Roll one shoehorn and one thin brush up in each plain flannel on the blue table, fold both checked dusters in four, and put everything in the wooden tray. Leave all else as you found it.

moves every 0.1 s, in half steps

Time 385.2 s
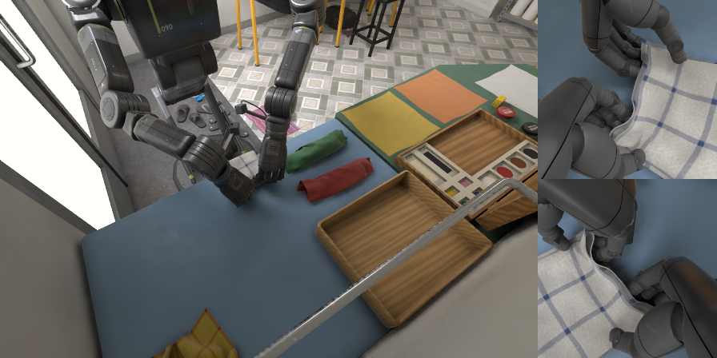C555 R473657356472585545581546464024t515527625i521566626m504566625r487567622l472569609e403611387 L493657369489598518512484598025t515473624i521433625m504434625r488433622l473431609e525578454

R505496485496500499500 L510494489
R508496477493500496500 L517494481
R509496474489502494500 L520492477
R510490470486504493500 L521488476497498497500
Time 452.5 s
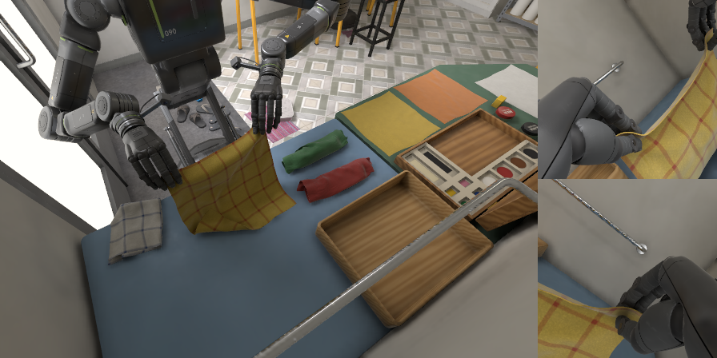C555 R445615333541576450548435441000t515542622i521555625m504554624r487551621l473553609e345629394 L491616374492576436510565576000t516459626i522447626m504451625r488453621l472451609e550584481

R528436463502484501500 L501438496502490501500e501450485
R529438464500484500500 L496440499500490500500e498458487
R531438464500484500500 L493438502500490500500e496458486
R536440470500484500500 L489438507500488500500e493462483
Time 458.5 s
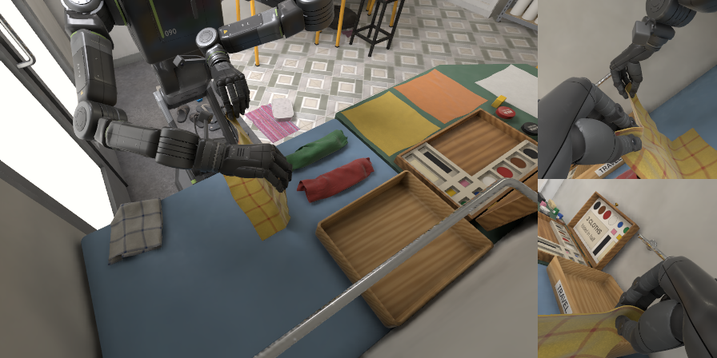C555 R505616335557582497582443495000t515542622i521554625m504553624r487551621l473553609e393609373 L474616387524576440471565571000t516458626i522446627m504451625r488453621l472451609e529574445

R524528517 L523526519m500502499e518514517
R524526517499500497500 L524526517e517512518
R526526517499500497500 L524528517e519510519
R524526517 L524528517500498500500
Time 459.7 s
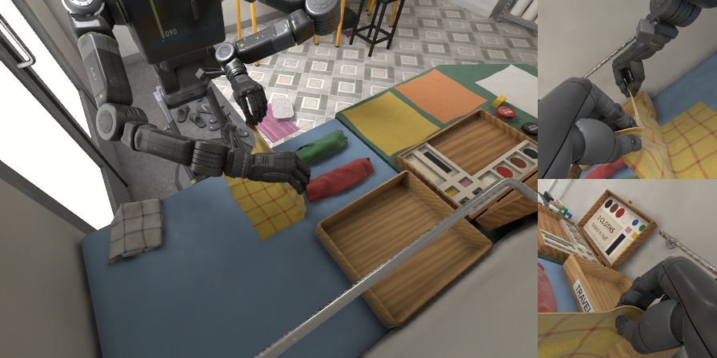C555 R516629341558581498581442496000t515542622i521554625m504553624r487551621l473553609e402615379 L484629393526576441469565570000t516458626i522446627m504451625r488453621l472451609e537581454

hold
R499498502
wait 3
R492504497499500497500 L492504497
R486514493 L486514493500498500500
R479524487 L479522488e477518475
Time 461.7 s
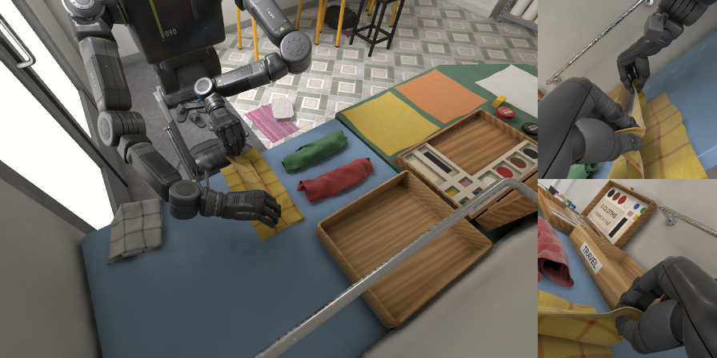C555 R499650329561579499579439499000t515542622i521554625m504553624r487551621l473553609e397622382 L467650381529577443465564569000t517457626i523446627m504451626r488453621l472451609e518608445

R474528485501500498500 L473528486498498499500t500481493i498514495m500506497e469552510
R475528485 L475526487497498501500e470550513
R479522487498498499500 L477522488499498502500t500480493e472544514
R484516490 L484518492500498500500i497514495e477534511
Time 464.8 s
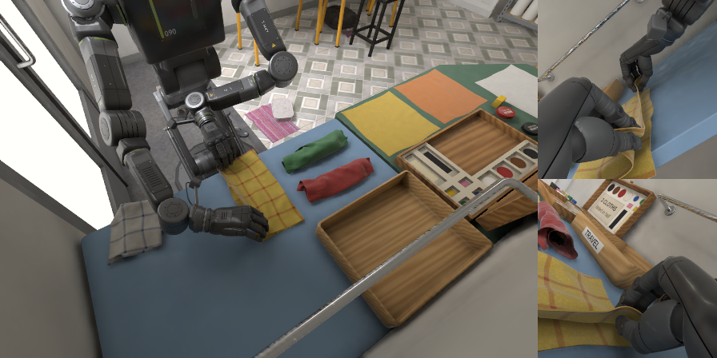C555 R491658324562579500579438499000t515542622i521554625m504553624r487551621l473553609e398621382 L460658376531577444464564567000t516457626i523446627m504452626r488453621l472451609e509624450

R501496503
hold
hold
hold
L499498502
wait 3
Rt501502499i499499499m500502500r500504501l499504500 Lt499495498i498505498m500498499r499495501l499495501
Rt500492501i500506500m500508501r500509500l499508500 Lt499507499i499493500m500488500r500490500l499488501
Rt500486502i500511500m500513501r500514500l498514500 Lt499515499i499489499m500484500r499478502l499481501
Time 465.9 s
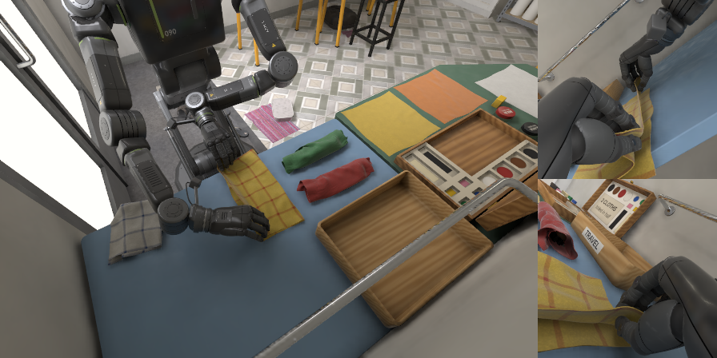C555 R491658324562579500579438499003t515539622i521557625m504558624r487556621l472558609e398621382 L460658376531577443464564567000t516459625i522443627m504446625r487447622l471444610e509624450

Rt500484502i500512500r501509499l500510500 Lt499517499i499486500m500487500r500485500l501484500
Rt500490502i500508501r500509500l500508500 Li499491499m500490500r500489500l501492499
Rt500496501l501504500 Lt500505499i500497499l501497499
Lt500501500m500497500
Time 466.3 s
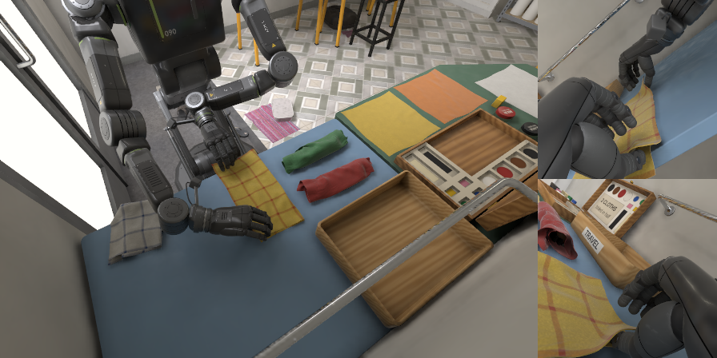C555 R492658324562579500579438499025t515527625i521567626m504567625r487567621l472568610e398621382 L460658376531577443464564567026t515473624i521433625m504433626r487433622l472431609e509624450

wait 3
L499496502
R499496502
L497498501
R497496501
L499498502
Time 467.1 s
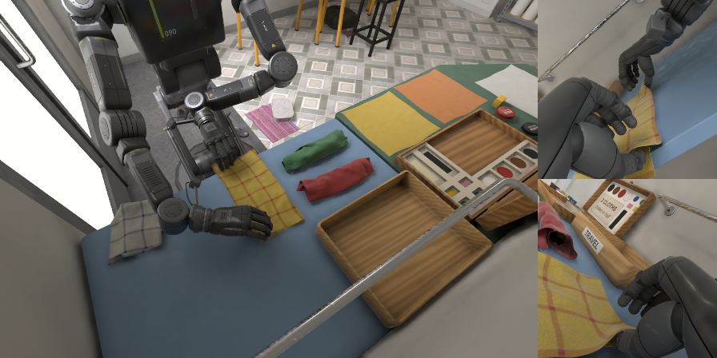C555 R491658324562579500579438499025t515527625i521567626m504567625r487567621l473569610e398621382 L460658376531577443464564567025t515473625i521433625m504433625r487432622l472431609e508624449

hold
hold
R494498500 L494498500
R484496497 L485498499
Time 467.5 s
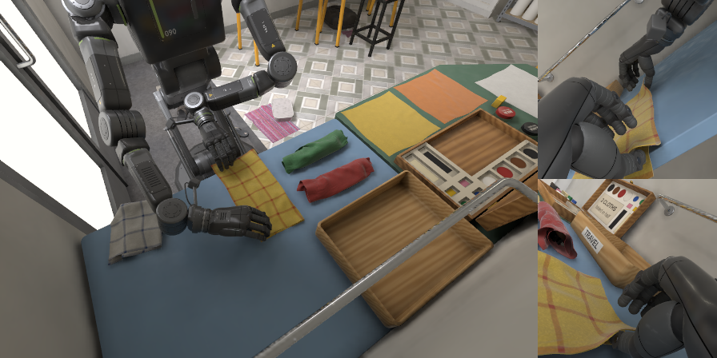C555 R490658324561579500579439499025t515527625i521567626m504567625r487567621l473569610e397621382 L459658376531577443464564567025t515473625i521433625m504433625r487432622l472431609e508624449

R474496495 L479496499
R468496493 L477496499
R467496491 L473496497
R469492492 L473496499e475500487
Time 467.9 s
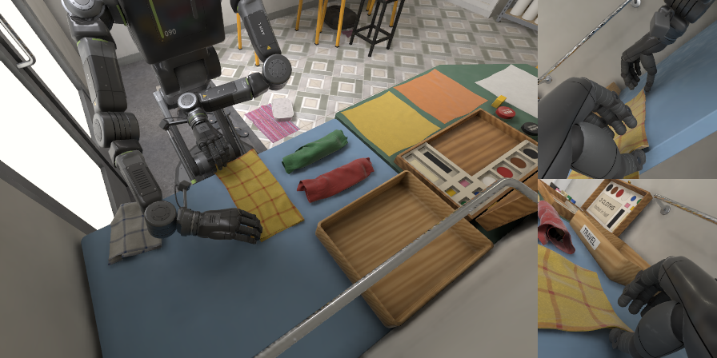C555 R485658322562579500579438499025t515527625i521567626m504567625r487567621l473569610e393622381 L454658375531577443464564567025t515473625i521433625m504433625r487432622l472431609e504625448

R469492492 L472496501
R469492492 L472494501e473512497
R472490495 L472494501e475520504
R475486498 L478492503e479518506
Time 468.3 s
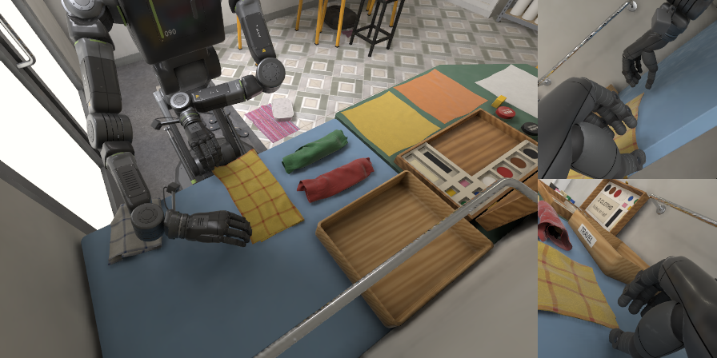C555 R478656320562579500579438499025t515527625i521567626m504567625r487567621l473569610e388623381 L448657375531577444464564567025t515473625i521433625m504433625r487432622l472431609e498627447

R477482500 L486488504e485512506
R477476500 L492484506e491510508
R480472502 L494478506e494510506
R482470502 L494474506e494508506
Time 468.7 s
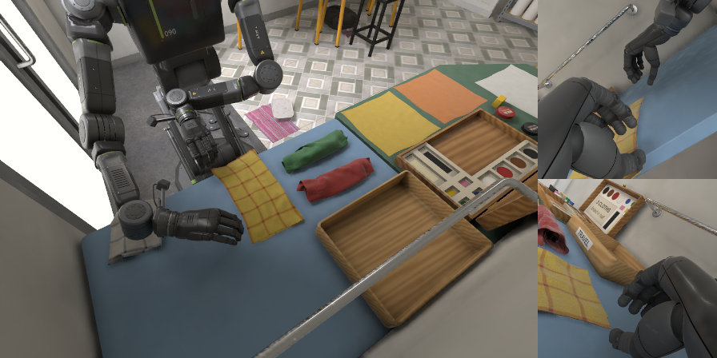C555 R473652319562579500579438499025t515527625i521567626m504567625r487567621l473569610e383623380 L446654375531577444464564567025t515473625i521433625m504433625r487432622l472431609e496629448

R484470505 L496472507e494508504
R485468506e472494495 L498472506e496506505
R489474507 L499478504e496508507
R494478504 L499480502e496508507
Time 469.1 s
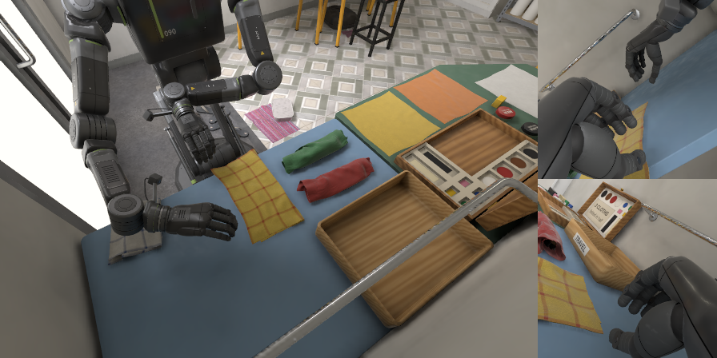C555 R470646320562579499579438499025t515527625i521567626m504567625r487567621l473569610e377622379 L445649376531577444464564567025t515473625i521433625m504433625r487432622l472431609e495631449

R498488506
L501494503
hold
hold
hold
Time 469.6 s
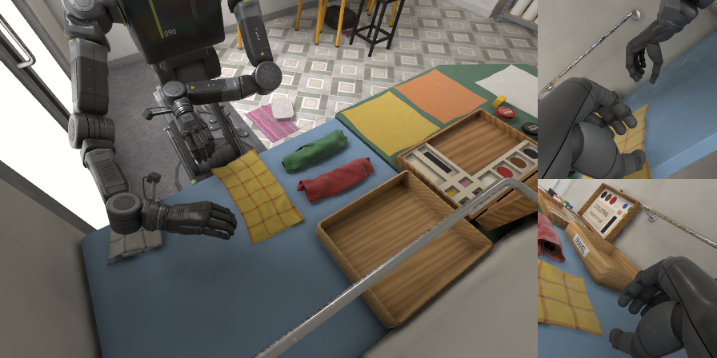C555 R470645320562579500579438499025t515527625i521567626m504567625r487567621l473569610e376623379 L445648376531577443464564567025t515473625i521433625m504433625r487432622l472431609e495631450

R492494516498504499500t500496500i500504500m500505501r500504500l500505500 L510498508500502500500t500505500i500495500m500495500r500495499l500494500
R483490532499508497500t500490500i500510500m500510501r500510500l500511500 L521496513500506500500t500511500i500489500m500489500r500489499l500489500
R472488550499514496500t500486500i500513500m500513501r500512500l500514500 L530494517498510499500t500513500i500487500m500487500r500489500l500487500
R468486561499516496500m500510500r500510500 L535494521496512499500r500491500
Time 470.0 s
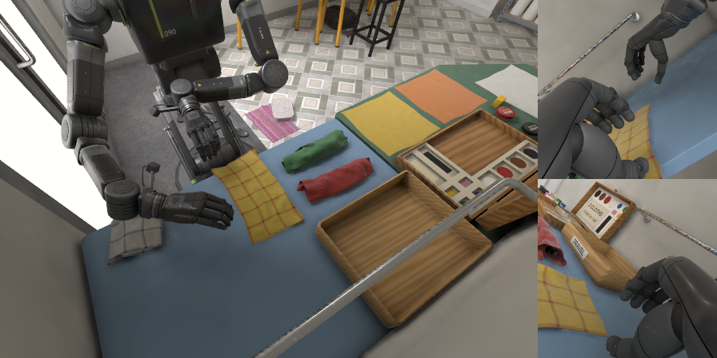C555 R466644327563578495577437494046t515516625i521578626m504578626r487578621l472581610e367627383 L449648378528576441467565569047t515484625i521422625m504422626r487422622l472419610e500631452

R467486567499518496500 L539496522496512499500
R469488566499516496500e417508537 L539496522496512499500e557486524
R472492564499516496500e423500535 L539496522496512499500e559482525
R472494562499514496500e430496533 L537498521496514499500
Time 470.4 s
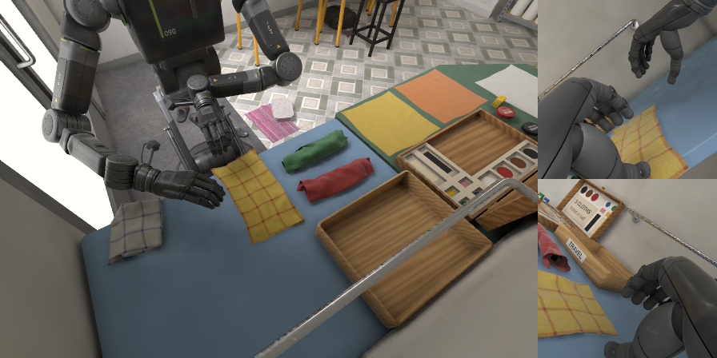C555 R459642339564576486574435485053t515513625i521581626m504581626r487581621l473583610e350629391 L457647382524574437474567570052t515487625i521420625m504419625r487419621l472417609e512629457

R474496563500514494500e434494532 L537498521496514499500
R475500566499514496500e440494534 L536498523496514499500
R482502572498512495500e455508546 L535498522496514501500
R487502580498512495500 L536500523496516501500
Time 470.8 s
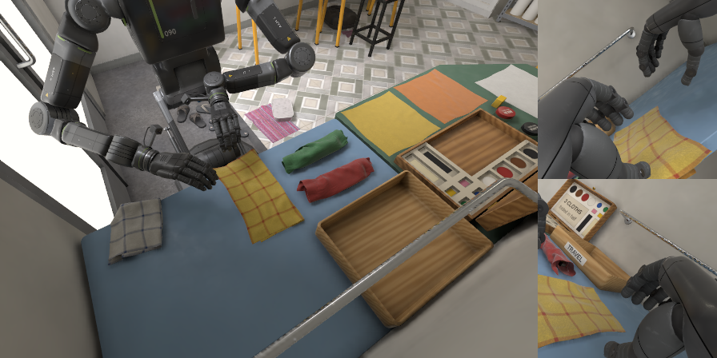C555 R454642353565573479570432478053t515513625i521581626m504581626r487581621l473583610e337629399 L464647387517572433482569570052t515487625i521420625m504419625r487419621l472417609e524625465

R494506587500514494500 L538504526496518499500
R496510585498514495500 L539506528494518498500
R497512582498514495500 L539510528494518500500
R502514581497514497500 L538516530494520500500e546468556
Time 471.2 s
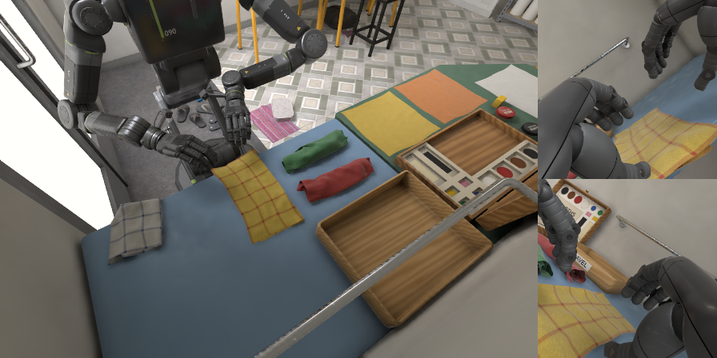C555 R453644370566570472564429472053t515513625i521581626m504581626r487581621l473583610e338642421 L471649392509569429492572569052t515487625i521420625m504419625r487419621l472417609e535619476

R507516572497512497500 L531520526494518500500e536472548
R510520565497512497500 L524522521494514500500e525482538
R512524551498510495500 L515524512496510501500
R516526535499508496500 L507526504496508501500
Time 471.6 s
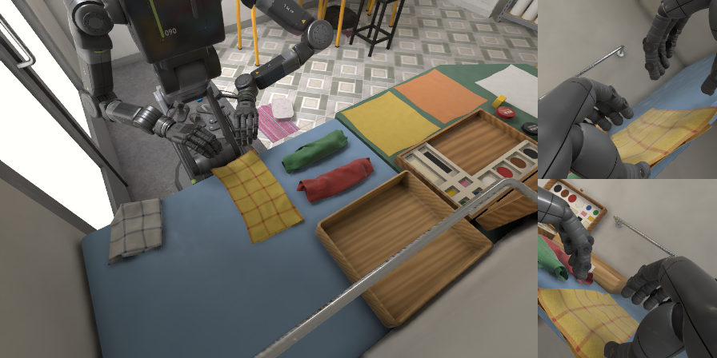C555 R455649383565567465559426469053t515513625i521581626m504581626r487581621l473583610e343649444 L475653396502566425498575566052t515487625i521420625m504419625r487419621l472417609e540615484

R518534521499506496500 L504532501
R518546515497504497500 L502538501498504499500
R516556510497504497500 L501538498498504499500
R513558506499504497500 L501538498498502499500
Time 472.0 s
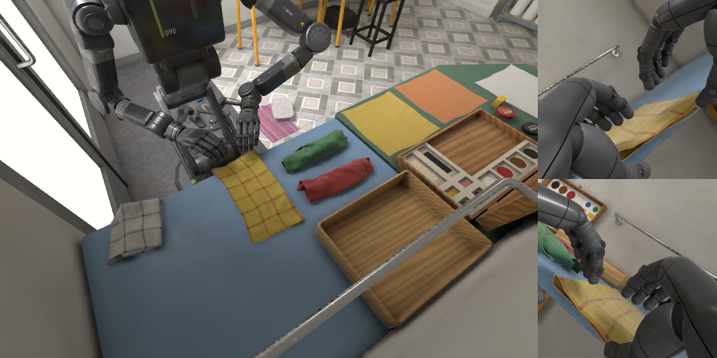C555 R458659385566565462556424468053t515513625i521581626m504581626r487581621l473583610e347650451 L476661396500565424501576565052t515487625i521420625m504419625r487419621l472417609e539618486

R509550503 L501530498497500501500
R506536500499500497500 L503522499e495508496
R503518499 L501512498
R501506498500500500500
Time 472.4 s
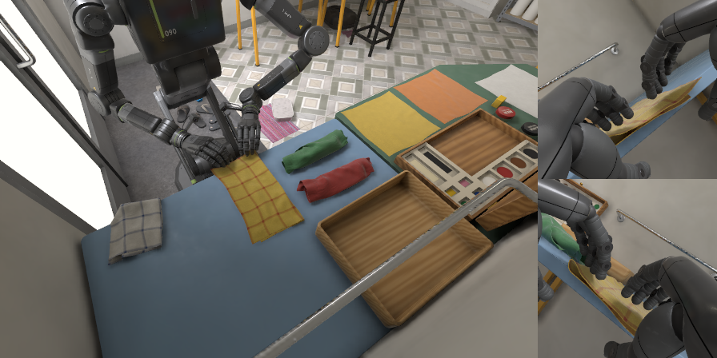C555 R459665386566564461555423468053t515513625i521581626m504581626r487581621l473583610e347651450 L476665396499564423500577564052t515487625i521420625m504419625r487419621l472417609e538620486

hold
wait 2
R500500500 L500498500
hold
R499502497
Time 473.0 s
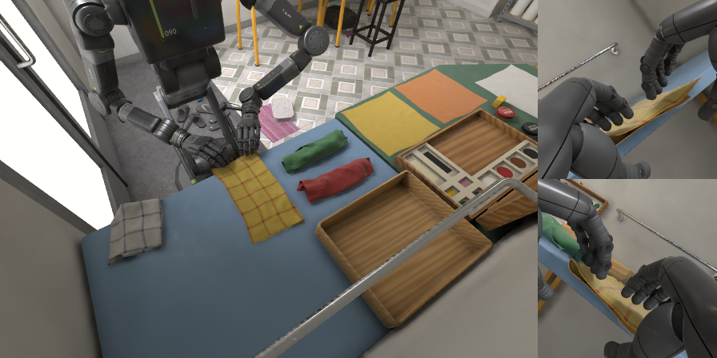C555 R459665386566564461555423468053t515513625i521581626m504581626r487581621l473583610e347651450 L476665396499564423500577564052t515487625i521420625m504419625r487419621l472417609e538620486

hold
hold
hold
R504500493 L504500493
R510500484 L510500484
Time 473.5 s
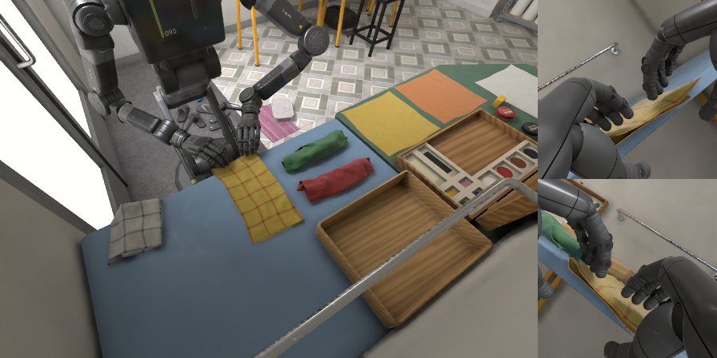C555 R459665385566564461555423468053t515513625i521581626m504581626r487581621l473583610e347651450 L476665396499564423500577564052t515487625i521420625m504419625r487419621l472417609e538620486

R514500477 L512498477
R515498475 L515500475
R512498477 L514500477
R512498479 L512498479
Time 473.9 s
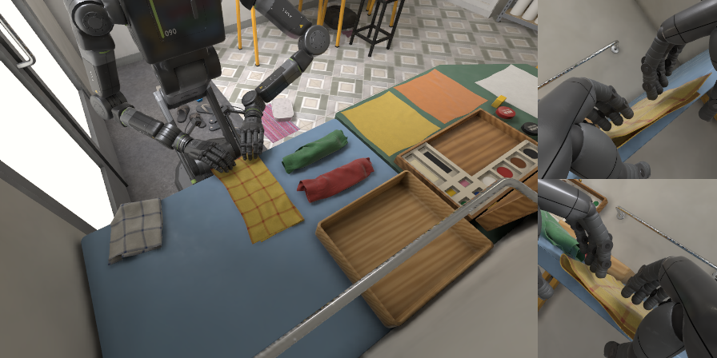C555 R462665380566564461556423468053t515513625i521581626m504581626r487581621l473583610e350652445 L479666391499564423500577564052t515487625i521420625m504419625r487419621l472417609e538619484

R510500482 L510498482
R507500486 L509498486
R505498491 L505500491e501492492
R502496494 L502498494
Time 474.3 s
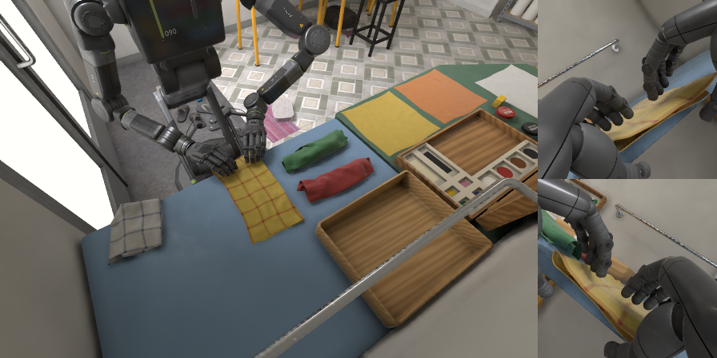C555 R464665377566564461555423468053t515513625i521581626m504581626r487581621l473583610e352652443 L481665388499564423500577564052t515487625i521420625m504419625r487419621l472417609e538618483

R501492496 L501494496
R501488498 L501488498
R500482500 L500480500
R499480502 L500478500
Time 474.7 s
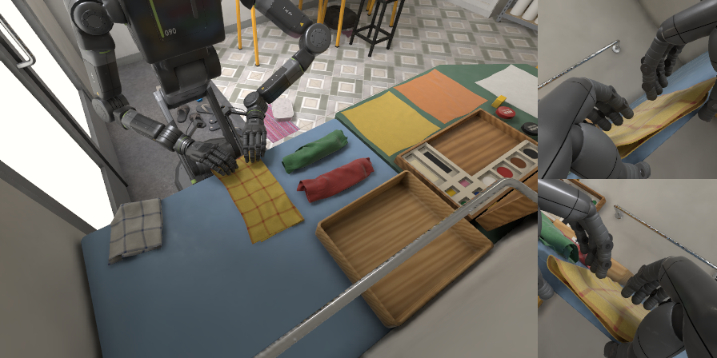C555 R464663377566564461555423468053t515513625i521581626m504581626r487581621l473583610e352652443 L481663388499564423500577564052t515487625i521420625m504419625r487419621l472417609e538617483

R500482500 L500482500
R500486500 L500486500
L500492500
hold
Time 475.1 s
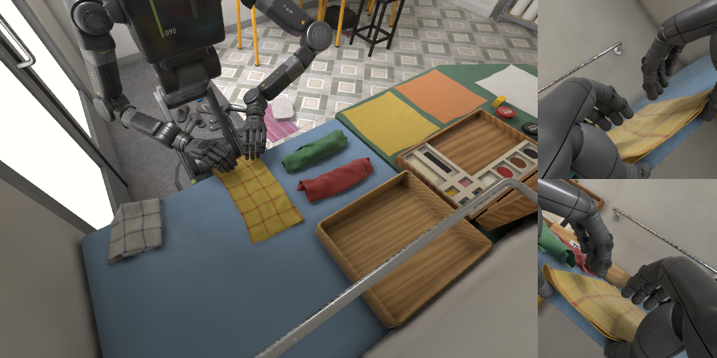C555 R464661377566564461556423468053t515513625i521581626m504581626r487581621l473583610e353653443 L481660388499564423500577564052t515487625i521420625m504419625r487419621l472417609e539616483

hold
hold
hold
L498500499
L499500497
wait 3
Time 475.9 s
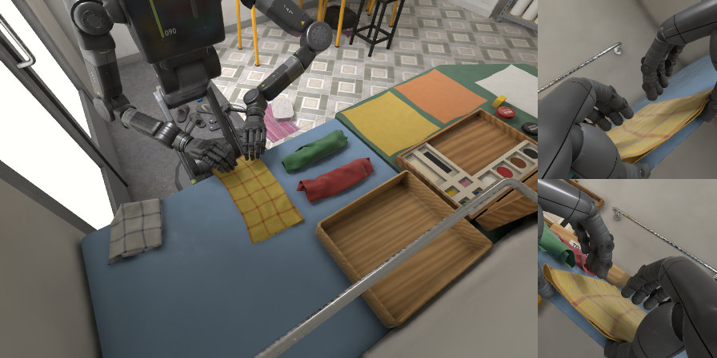C555 R464661377566564461555423468053t515513625i521581626m504581626r487581621l473583610e353653443 L481661387499564423500577564052t515487625i521420625m504419625r487419621l472417609e539616483

R498496499t500507500i500495500m500494500r500495500l500497500 L499498502t500494500i500505500m500505500r500505500l500504500
R496494501 L499496504
R495496502i500495500r500495500l500497500 L501496504i500505500m500505500r500505500l500504500
R495496502t500505499m500499499r500494500l500494500 L501496504t500496499i500501500m500501500r500505500l500506500
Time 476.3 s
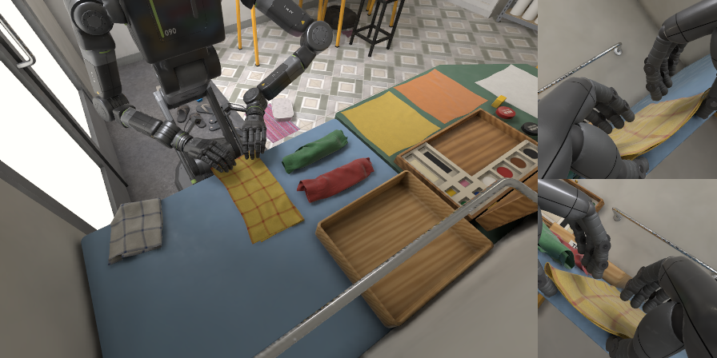C555 R464660378566564461556423468043t515518625i521576626m504575626r487576621l473580610e352652444 L481660388499564423500577564043t515482625i521424625m504424625r487424621l472421609e539616483

R497496501t500509498i500496499m500498499r500494500l500492500 Lt500491499i500503500m500502500r500505500l500506500
Rt500500499i500499500m500499500r501500500l500498500 Lt501487497i499506499m500503499r500505500
Rt500498500r500502500 L500498500t500502500i500501500m500501500r500498500l500498500
Rt500496501r500503500
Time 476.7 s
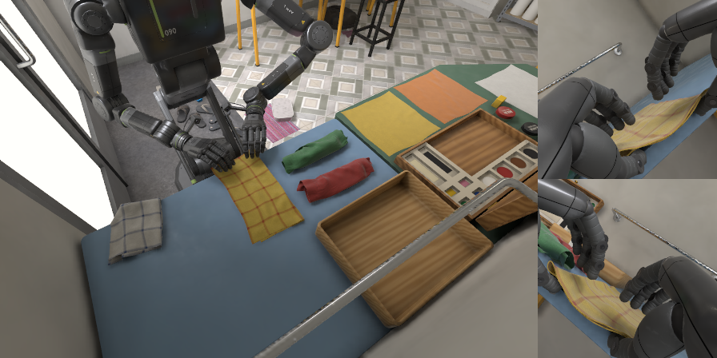C555 R463660378566564461555423468039t515521624i521574626m504574625r488574621l473577610e352652444 L481660389499564423500577564034t516476624i521428625m504426625r487427622l472425609e540616484

Lt499508501
Lt499504501
Lt500501500
Rt500504500i500496500m500496500r500497500l500499500 Lt500496500i500503500m500504500r500503500l501503500
R498496499i500498500m500499500r500494500l500494500 L500498500t500494500i500505500m500505500r500505500l501504500
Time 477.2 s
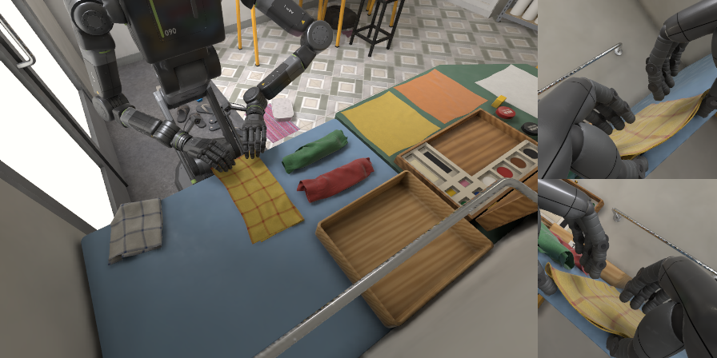C555 R463660378566564461555423468037t515521625i521573626m504572625r487573621l473577610e352652444 L481660389499564423500577564038t515480624i521427625m504427625r487426622l472425609e540616484

R498494499t500509498i500495499m500498499r500493500l500493500 L502496501m500505500
R498494499t500501500i500499500m500499500r500497500l500498500 L502494501t500499500i500501500m500501500r500506500l500505500
R498496499t500505499i500496499m500498499r500496500l500496500 L502492501t500494499i500502500m500502500r500506500l500507500
R499496497t500505499m500498500l500496500 Lt500492498i500503499m500502499r500506500
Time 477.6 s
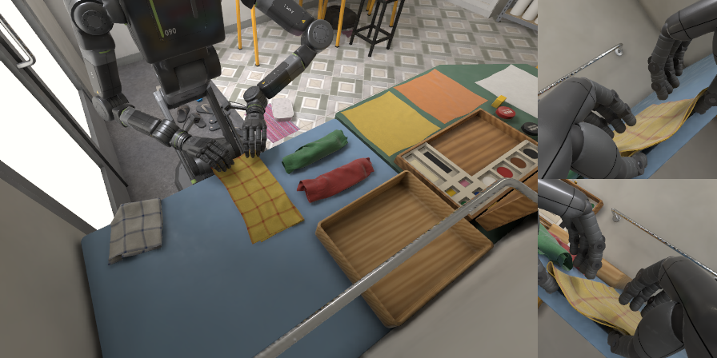C555 R463659378566564461555423468032t516524624i521570625m504571625r487568621l473572610e352652444 L481659389499564423500577564032t515477624i521430625m504430625r487432622l473430609e540615484

Rt500506499i500496500m500498500
Ri500498500 Lt500493499i500503500m500502500l500502500
Rt499505499m500498500r500499500 Lt499501501i500498501m500499501r500495500l500495500
Rt499499500i500502500m500499500r500501500l500501500
Rt499498500i500500501r500499500l500497500 Li500500501m500501500r500502500l500502500
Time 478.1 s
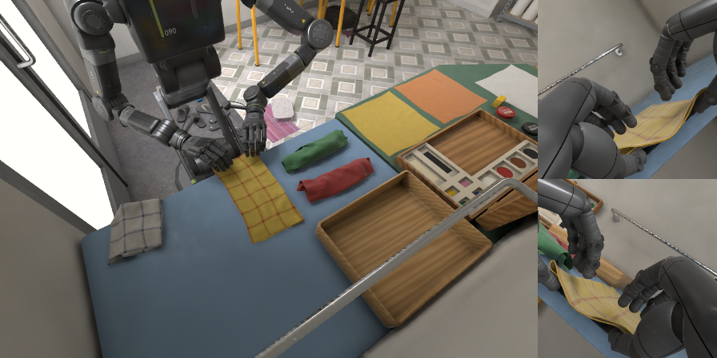C555 R463659378566564461556423468027t516526624i521566625m504569625r487565621l473568610e352652444 L481659389499564424500576564027t516474624i521433625m504432625r487434622l473432610e540615484

Rt499498501i500497501m500496501r500497500 Li500505500m500505500
R501502496i500496500m500496500r500497500 L503502497
R499504496i500495499m500495500 L505502498t499495499i500502499m500501500r500504500l500504500
Rt499505499m500499499r500496500l500496500 L505504498t499489498i500503499m500500499r500503500l500503500
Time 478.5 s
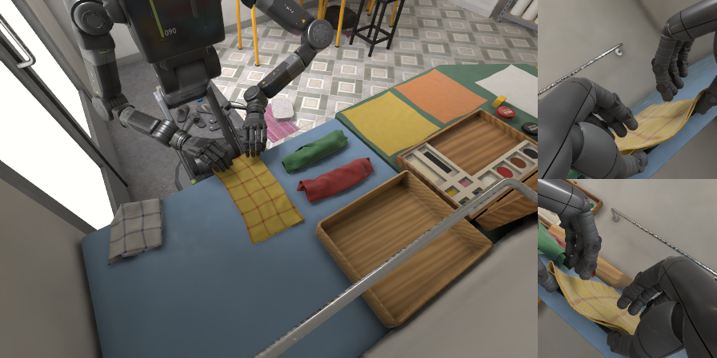C555 R463659377566564461555423468026t516523625i521564625m504565625r487563621l473565610e352652444 L481659389499564424500576564025t517476625i521437625m504436625r487437622l472435610e540615484

R499502496t499510498i500495499m500499499r500496500 Lt499489498m500500499
hold
hold
Rm500499500r500499500 Lt499491498i500501500m500501500r500501500l500501500
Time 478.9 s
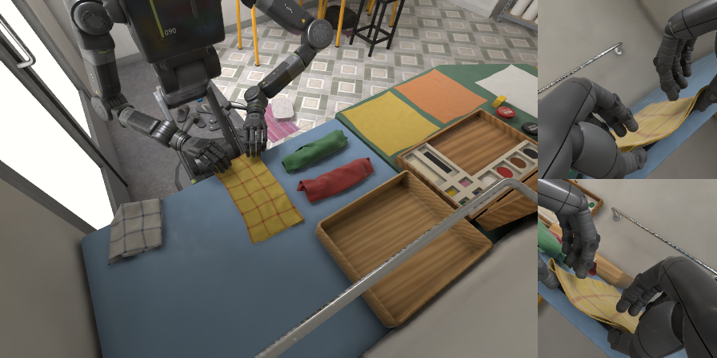C555 R462659377566565461556424467020t517526624i521559624m504563624r487559621l473561610e351652444 L481659389499565424500576565020t517472625i521439625m504436625r487440622l472438610e540615485

Rl500499500
Rt499508498r500499500
Ri500499500m500499500r500499500 Li500501500m500501500r500501500l500501500
R501500496 L504498495t498491498
Rr500499500l499499500 L504500495
R501502496t499508499 L503502497t498491498r500501500
Li500501500l500501500
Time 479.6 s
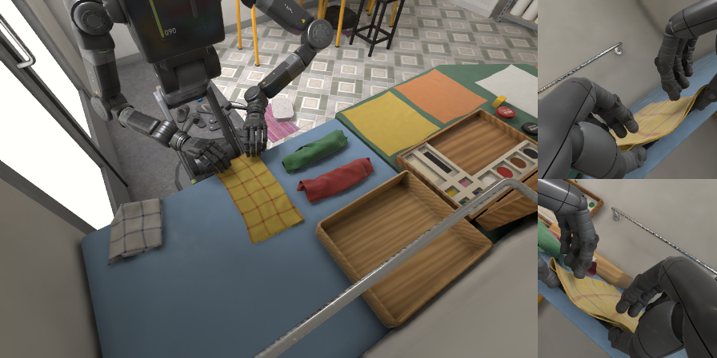C555 R462660378566564461556424467018t517528624i521558624m504562624r487557621l472559610e351652444 L481660390499565424500576565017t517471624i521440625m504437625r487441622l472439610e540615485

R501502496i500499500m500499500 L504502495m500501500
R501502496r500499500l500499500
Rt498507498m500499500 L504500495t498493498
Ri500499500m500499500r500498500l500499500 Lr500501500
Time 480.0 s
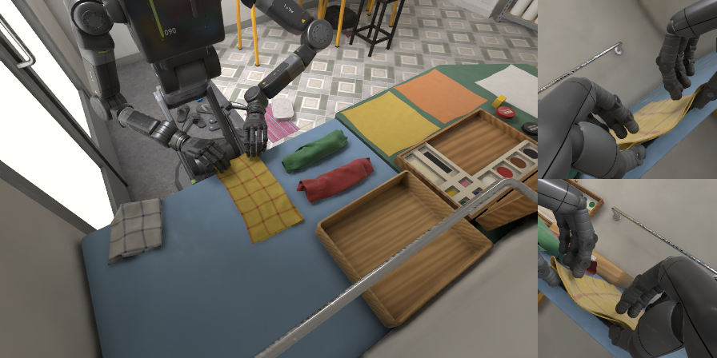C555 R462660378566565461556424467014t517530624i521557624m504561624r487557621l472559610e351652444 L482660390499565424500576565015t518469624i521441625m504438625r487442622l472440610e540616485

Ri500499500m500499500r500499500l500499500 Lt498493499
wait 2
Lt498493498i500501500m500501500r500501500l500501500
Rt499506499 Lt498492498
Li500502500l500501500
Lm500501500l500501500
Ri500499500m500499500r500499500l500499500 Lm500501500r500501500
Rt499507498 Lt498492498m500501500l500501500
Lm500501500
Ri500499500m500499500r500499500 Li500501500
Lm500501500l500501500
Lt498492498r500501500
Rl500499500 Lt498491498
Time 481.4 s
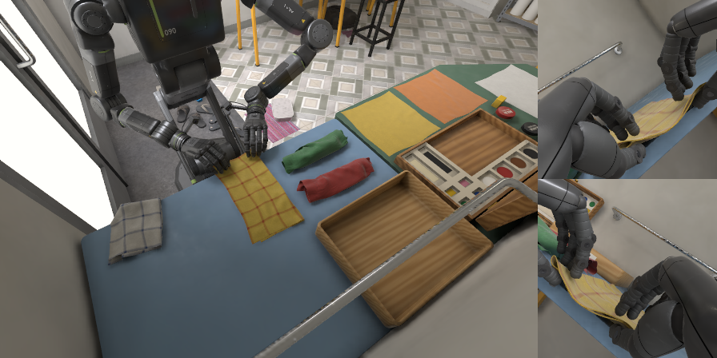C555 R462660378566565461556424467011t517531624i521555624m504559624r487554621l472556610e350652444 L482660390499565424500576565010t518468625i521444625m504441624r487445621l472443609e540616485

hold
Li500501500m500501500
Lr500501500l500501500
Lt498491498
Lm500501500
Li500501500l501501500
Lt498490497m500501500r500501500
hold
Lm500501500l500501500
hold
Li500501500
hold
hold
Lr500501500
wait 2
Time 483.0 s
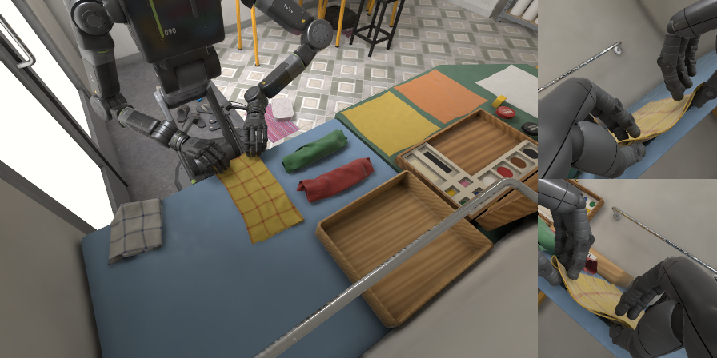C555 R462660378566565461556424467011t517531624i521555624m504559624r487554621l472556610e350652444 L482660390499565424500576565007t518467625i521447625m504444624r487448621l472445610e540616485

R504496495
L503494492
R501494496
R501492496 L503492492t498490498
L504492495e504492493
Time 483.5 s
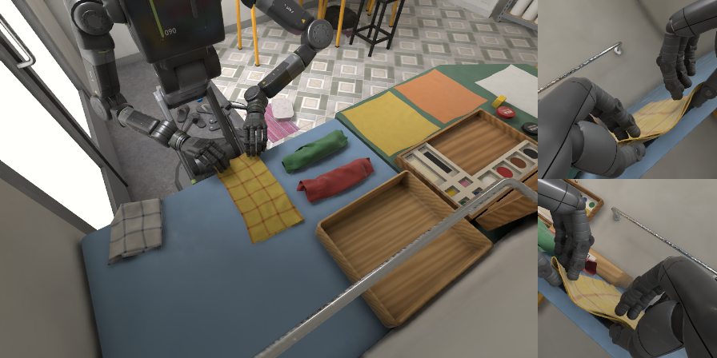C555 R462659378566565461556424467010t517532624i521555624m504559624r487554621l472556610e350652444 L481660390499565424500576565006t518466625i521447625m504444624r487448621l472445610e540616485

R501494496t498507499 L504492495l500501500e504492493
R501496498i500499500m500499500 L499496497t499493498i500501499m500501500r500501500e501498498
Rt500503500i500498500r500499500 Li500503499m500502500l500502500
R499498502t500504499i500497499m500498500l500499500 Lt500497499i500502499
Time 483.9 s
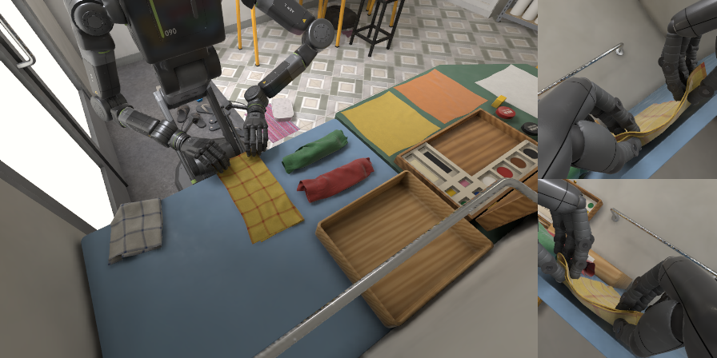C555 R462659377566564461555423468003t516538623i521554625m504558624r487554621l472556610e351652444 L482659390499564423500577564000t516460623i521445625m504444625r487449621l472447610e541615484

Rt500506498i500496499m500497500r500498500l500498500 Lm500501500
Rt500507498
Rt500508498i499495499
Rt501508497i499494498m500498499r500499500l500499500
